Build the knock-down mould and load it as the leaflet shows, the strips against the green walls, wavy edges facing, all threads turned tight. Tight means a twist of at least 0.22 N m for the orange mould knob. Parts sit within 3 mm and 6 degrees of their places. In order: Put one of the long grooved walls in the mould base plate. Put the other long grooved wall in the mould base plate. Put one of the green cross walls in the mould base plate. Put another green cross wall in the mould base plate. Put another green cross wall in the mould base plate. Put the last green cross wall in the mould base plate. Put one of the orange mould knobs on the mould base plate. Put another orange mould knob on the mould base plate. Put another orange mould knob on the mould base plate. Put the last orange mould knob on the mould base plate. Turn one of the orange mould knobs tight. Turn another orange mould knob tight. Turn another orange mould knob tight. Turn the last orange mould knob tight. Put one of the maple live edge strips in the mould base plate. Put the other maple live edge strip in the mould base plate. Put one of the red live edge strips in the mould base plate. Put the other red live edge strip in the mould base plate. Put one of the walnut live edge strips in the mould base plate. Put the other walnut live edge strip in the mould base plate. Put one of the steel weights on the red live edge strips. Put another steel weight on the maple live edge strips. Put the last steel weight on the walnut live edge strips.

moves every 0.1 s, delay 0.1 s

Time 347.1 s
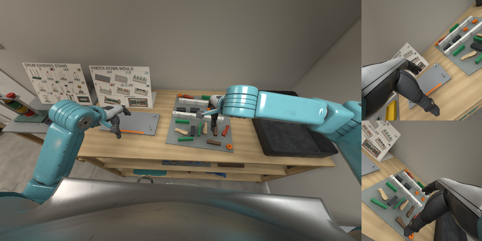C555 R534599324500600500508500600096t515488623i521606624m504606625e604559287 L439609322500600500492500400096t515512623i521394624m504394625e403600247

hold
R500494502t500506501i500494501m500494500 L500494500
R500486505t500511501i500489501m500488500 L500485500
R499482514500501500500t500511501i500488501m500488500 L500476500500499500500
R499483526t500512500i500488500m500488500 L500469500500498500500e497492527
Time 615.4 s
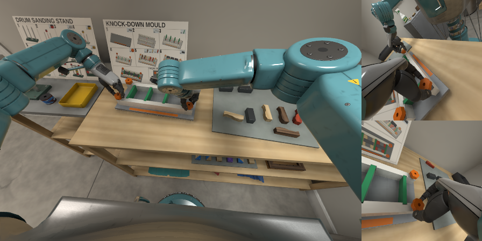C555 R512597338500600499573500568017t513524624i515568625m507545563e561534301 L430597354501600500406501534018t515476624i515432625m507455563e399543297

R498499502500499500500t505513497i502489497 Lt502486497i502512497
R497499503501496500500t501504500i500497500 L499500498499497501500t500496499i500504499
R496499503501490501500t500499500i500501500 L499500498499491502500t500501500i500499500
R497499503501474501500t500499500e519491499 L498500499500475502500t501501500
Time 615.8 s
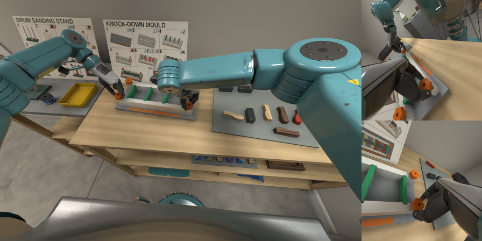C555 R511597338501600500572500570018t513524624i514569625m507545563e561534301 L430597354501600500405501533019t514477624i515432625m507455563e399543296

R498500502500457500500t501498500i500501500 L498500499500459502500t502501500i500498500
R499499501500447500500t501498500i500502500e545489494 L498499499501448501500t501502500i500498500e459493461
R500500500500444500500t500497500i500503500 L499500500501446500500t500503500i499498500
R500499500501448500500e542495490 L499500500501450499500i500498500
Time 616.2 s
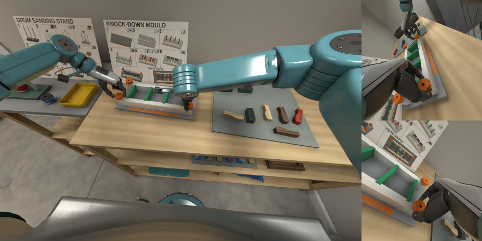C555 R510597339500600500525500597022t513521624i514571626m507545563e574530299 L429597354498600499402498482022t515479624i515428625m507455563e386542286

R501500500501453500500 L499500500501455500500
R500500500500457501500i500501500m500499503e528496490 L499500499501459500500m500500501
R500499500500460501500t500501500m500499505e518490492 L500499499501463499500m500501502
R500499500500462500500t501501500m500500506 L500499499501465499500m500501504
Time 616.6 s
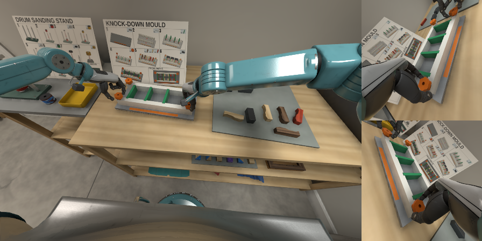C555 R510597339501600500457500590025t513518624i514573625m507545563e588528295 L429597353498600499435498424026t514481624i515426625m507455563e378539275

R500500501500464500500m500500506 L500500500501465500500i500501500
R500500502500466501500m500500505 L500500501501466500500
R500499502500467501500t501501500i501500500m500500502 L500500501501468500500
R500499501500467500500m500500502e502535501 L500500500501468500500
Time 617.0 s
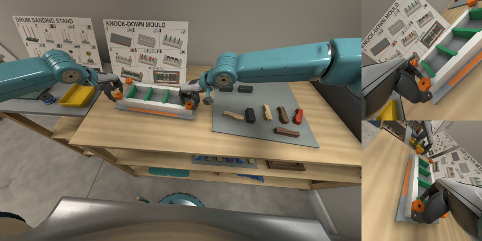C555 R510597339500600500417500556025t514519624i514574625m507544571e591527294 L429597353499600499479499402025t514481624i515426625m507456567e377538275

R500500500500462500500e494543503 L500500500500464500500
R501501500500456500500 L500500500500458500500
R500502500501450499500 L500500500500454500500m500500501
R499501500501446499500 L500500500500449500500m500500503e531503533
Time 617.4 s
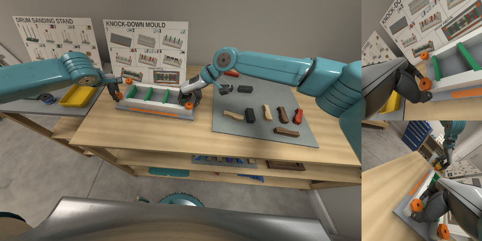C555 R510597339500600500400500504024t515519624i515573625m507544573e588541295 L429597353499600500532500405025t514481624i515427625m507456567e382540282

R499500499500446500500m500500501 L500500500500449501500t500499500m500500504
R499500499500453500500 L501500500500456501500i500499500m500500505
R499501500501461499500 L501501499500463501500t501499500e527503521
R500500500501466498500 L501501499500468501500e524495518
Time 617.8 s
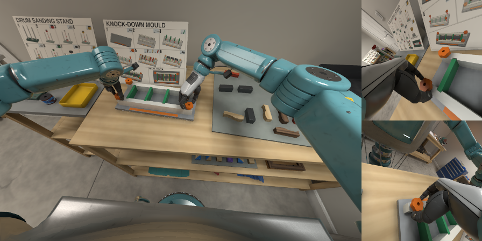C555 R510597339498600500424499435024t515520624i515573625m507544574e566545300 L429597353500600500585500448025t514481624i515427625m507456571e395542294

R500499500501479498500 L500500499500480501500m500500502
R500499500501492498500
hold
L501500500
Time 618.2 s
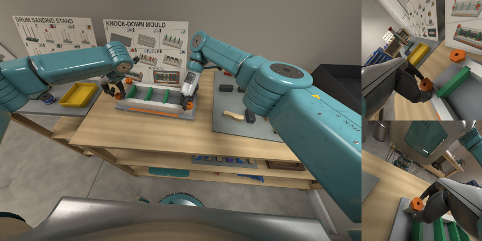C555 R510597339499600500448499415024t515520624i515573625m507544574e550543299 L429597353499600500597501476025t515481624i515426625m507457574e401541298

hold
hold
R501501499t500505500i500495500 L500500501499500499500t500495500i500505500
R502501498500501499500 L500500502499501498500
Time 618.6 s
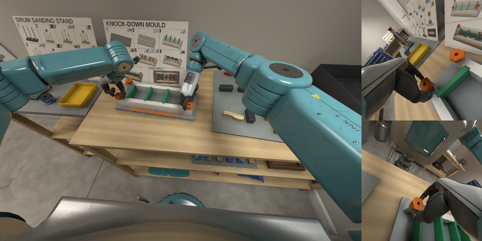C555 R510597339500600500448500415024t515520624i515573625m507544574e550543299 L429597353499600500597501476025t515481624i515426625m507457574e401541298

R502501499499502499500t500505500i500495500 Lt500495500i500505500
R502500500499504500500t500506499i500494499 L500500500500504499500i501504499
R501501501500517500500t502520494i503479493m500500498 L500500500501516500500t502482495i503518495m500500498
R501501501501532500500t504533487i505467486m500500497e555503501 L500500500501530500500t503468489i505530488m500500497
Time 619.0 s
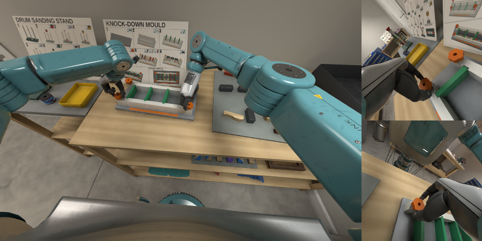C555 R511597338500600500445500416018t515524625i515570626m507544574e552543300 L429597354501600499596499473019t515477625i515430625m507457574e401541298

R501500500500543500500t504531488i505468487m500500497 L500500501500539500500t503465486i505533486m500500497
R501500500500551500500t504531488i504467487m500500497e566500491 L500500501500546499500t503465487i504534486m500500497e469493473
R501499500500554501500m500500497 L500500501500550499500t505466487i503533486m500500497
R500499500501552502500t504529490i505470489m500500497e549487487 L500500500500548499500t505468488i503531488m500500497
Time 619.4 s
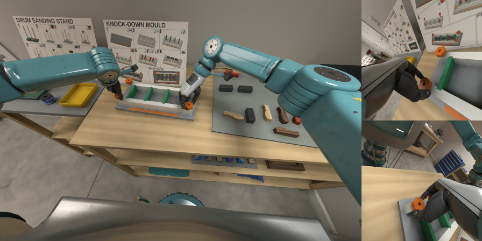C555 R511597339502600500409502460015t515526624i515569625m507544570e576544299 L429597354500600499569499428016t514475624i517432625m507456571e390539290

R500499500500549502500t504526491i505473490m500500497e536476489 L500500500500545499500t505471490i504528490m500500497
R500499500500543502500t503523492i503476492m500500497 L500500500501540499500t503475492i502524492m500500497
R499499499500537501500t504520494i501479493m500500497 L501500500501535499500t504478494i499522493m500500497
R499499499500534501500i500480494m500500497e501471498 L501500500500532499500t504481495i501520494m500500497e492494488
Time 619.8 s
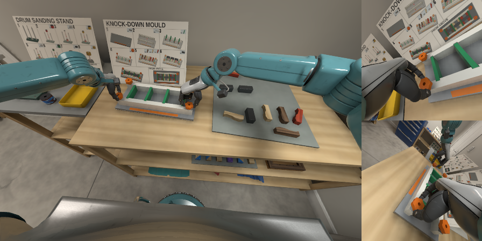C555 R511597339501600500404501529016t514525624i518568625m507544566e592536294 L429597354500600500510500401016t514475624i517432625m507456567e380538278

R499499499500533501500i502481494m500501498 L500501500499531499500t503483495i503517495
R499500499500535500500m500501498 L500501500500533500500t502486496i503515496m500499498
R499500499500537500500 L501500500500534500500t501485496
R499499500500538500500t504522493i504478493e486499506 L501500500500535500500t501480495i503520494m500499499
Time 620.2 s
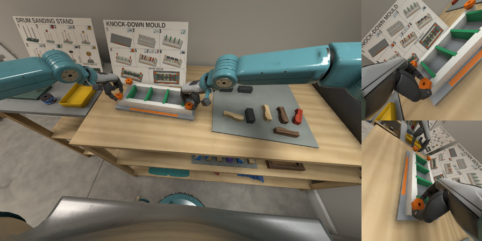C555 R511598339501600500430501571017t515525624i515568625m507545563e592527294 L429597354500600499464499407017t516475624i515431625m507456564e377537275

R499499500500541500500t504523493 L501500499500538500500t502477493i504524492
R499499500500543500500t504524493i504477493 L500500499500540500500t502475492
R498500500501547500500t504525492i503476492e465502510 L501500500500544499500e515514520
R498500500501553500500 L501500499500549499500i502525491
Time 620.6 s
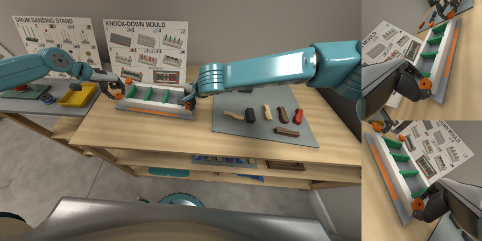C555 R511597338500600499481501598017t515525624i516568625m507545563e584527296 L429597354500600499421499438017t516475624i516431625m507455563e379538277

R499500500500557499500i503477492e451506509 L501500499500553499500
R499500501500558499500t505524493i504478493 L501500499500555500500
R499499500500546499500 L501500499500543500500t502477493i504524493
R499499500500524499500t506523494i503480494 L501500499500522500500t502478493i504522493
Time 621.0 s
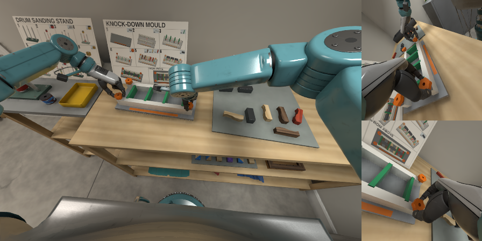C555 R511597339500600500557500582017t513524624i515568625m507545563e566530300 L429597354501600500400501508017t516475624i514432625m507455563e392543291

Lt502478494i504521494
Lt502479494i503519494
Rt506521494i503480494 Lt502481495i503517495
R499499501500499500500t503511498i502490498 L500500499500499501500t501490498i501509498
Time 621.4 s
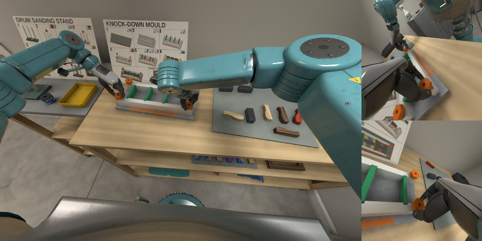C555 R511597338501600500572500569017t514525624i515568625m507545563e561532301 L430597354501600500404501527018t515476624i515432625m507455563e397544295

R499499501500496500500t499500500i501500500 L500500499500496502500t501500500i501500500
R499499502500485501500t499499500i500501500 L499500499500485502500t500501500i500499500
R499500501500467500500t500499500i500501500e527490498 L498500500500468502500i500498500
R500500500500452500500t501499500i500502500 L498500500500455502500t501501500i500498500
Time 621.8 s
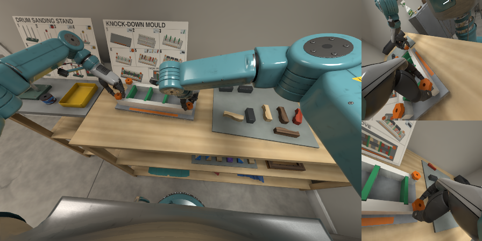C555 R511597339500600500565500576020t513522624i515570625m507545563e563532300 L430597354500600499402500519021t515478624i516431625m507455563e395544293

R500500499499445500500t500498500i500503500e547490493 L499500500501448501500t501502500i500498500e464491462
R501500500500446500500t500498500 L499500500502448500500t501503500i500498500
R501500500500451500500e540495489 L499500500502453499500t500502500i500498500
R501500500500455500500 L499499500501458499500
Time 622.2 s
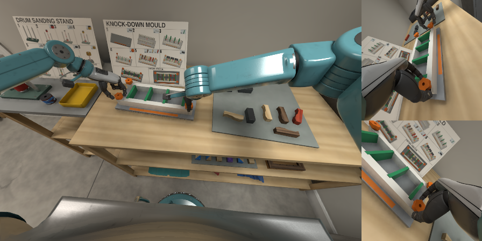C555 R511597339500600500498500600023t514520624i515573625m507545563e580528298 L429597354498600499413497452024t516480624i515427626m507455563e381541280

R500500500500458500500m500499503e524495491 L500499500501462500500m500500501
R500500500499461500500t501500500m500499507e515490493 L501500499501464500500m500501505
R500500501499463500500m500498507 L501500500501466499500m500501506
R500499501500465501500i500501500m500500506 L500499500501467499500m500500506
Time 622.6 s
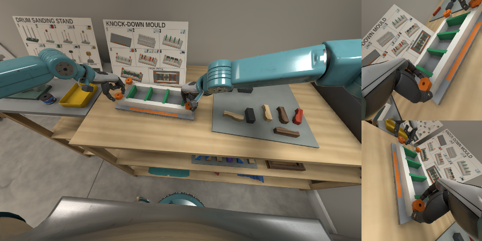C555 R511597338501600500440501580024t514520624i515573625m507544566e590525294 L429597353498600499453498412025t515481624i515426626m507456564e377538274

R500499501500467501500m499500505 L500499500501468500500m500500506
R500500501501468501500e505529501 L500500501501469500500t500499500m500500505
R500501501500467500500m500500502e502542501 L500500501500469500500
R501501501500463499500 L500500500500465500500
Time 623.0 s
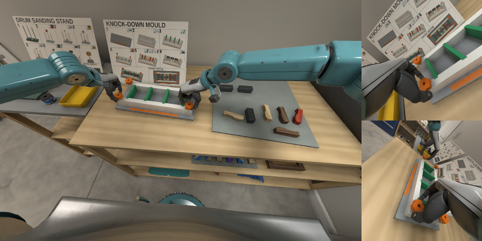C555 R510597339500600500409500542024t515519625i515574625m506543573e592530294 L429597354499600500498500400025t515481624i515426626m507456572e378539277

R500500500500458500500 L500500500500461501500
R500501500500453500500m500500501 L500501500500456501500
R500501500501447500500 L500500500501451500500m500500501
R499500500501447500500 L500501500501451500500e532503530
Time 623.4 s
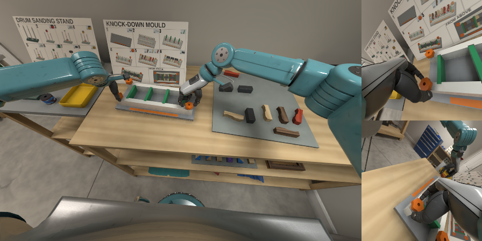C555 R511597339500600500401500484024t515519625i515574625m506543574e584543297 L429597354499600500552500414024t516480624i515426626m507456573e386541286

R499500499500453499500 L500500499500457501500
R500500500501459498500 L501500499499462501500
R500500500501467499500 L501501499499470500500e522497516
R500500500501482499500 L501500500500484500500
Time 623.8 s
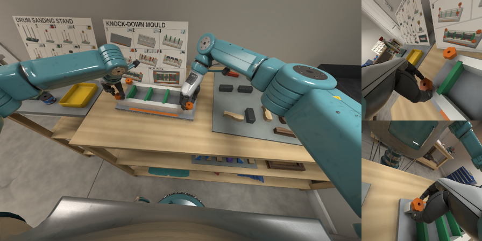C555 R511597338499600500435499424024t515519625i515574625m506543574e560544300 L429597353499600500593501463024t516480624i515426626m507456574e398543296

hold
hold
L500500500
hold
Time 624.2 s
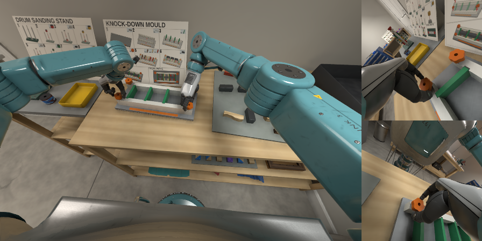C555 R510597338499600500448499415024t515519625i515574625m506543574e551543300 L429597353499600500597501476024t516480624i515426626m507456574e401541298

R500500501500500499500
L499500500
R500500500
hold
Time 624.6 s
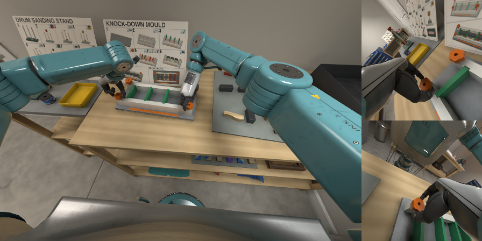C555 R511597339500600500448500415024t515519625i515574625m506543574e550543299 L429597353499600500597501476024t516480624i515426626m507456574e401541298

hold
Rt500502500i500498500 L501500501t500498500i500502500
R501500499500501500500t500505500i500495500 Lt500495500i500505500e501495501
Rt500505500i500495500 L501500500500501499500i500505500
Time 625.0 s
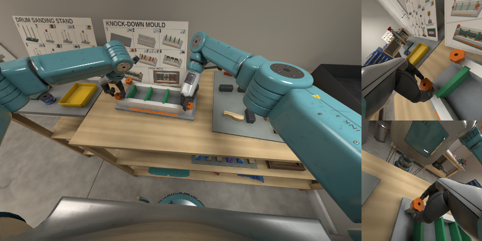C555 R511597338500600500448500415024t515520625i515574625m506543574e551543300 L429597354499600500597501476024t516480624i515427626m507456574e401541298

R501500500500504500500t500505500i500495500 L501500500500504499500t499500500i500503500e498493499
R499500501500518500500t501507499i501492499 L500500500500517500500t500490498i501510498m500500499e489492493
R500500500500533500500t502522493i503478493m500500498e554501501 L500500500500530500500t502476493i503524492m500500497
R501500500500543501500t503533487i505467486m500500497 L500501500500540500500t503464487i505533486
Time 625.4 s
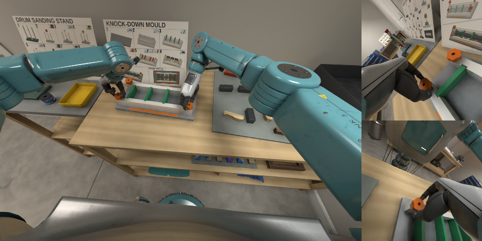C555 R511597339501600500438501421018t515524625i515570626m506543574e557544300 L429597354500600500594500466019t516477624i515431626m507456574e399538297

R501500500500550501500t504529489i505471488m500500497 L500500500500547499500t503468488i505531487m500500497
R501499500500554501500t505527491i503472490m500500497e560494487 L500500500500550499500t502468488m500500497
R501499499500552501500t508530489i500471488m500500497e548482488 L500500500500549500500t502470489i505529489m500500497
R501499499500548501500t509531489i499470488m500500497 L500500500500545500500t501473491i505527491m500500497
